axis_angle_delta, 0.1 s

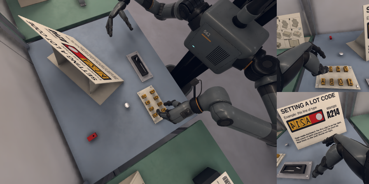R 374 -411 118, 22 69 -68, 88 -44 -16, 96, tips 17 -13 122, 29 106 123, 6 107 125, -18 107 121. L 519 43 138, 3 -46 -89, -99 -11 2, 17, tips 17 -23 124, 26 -70 125, 6 -44 75, -13 -40 67. Base. Camera 713 -14 715, -27 -13 -95, -72 69 11

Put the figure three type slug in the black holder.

right position: 0.0 0.0 0.0; rotation: 0.90 -0.43 0.06 0.1; thumb: 0.0 0.0 0.0
left position: 1.1 -2.1 -4.6; rotation: 0.70 0.24 -0.67 6.7; gripper: 1.7; thumb: 0.0 0.0 0.0; index: 0.0 0.0 0.0; middle: 0.0 0.0 0.1; ring: 0.0 0.0 0.0
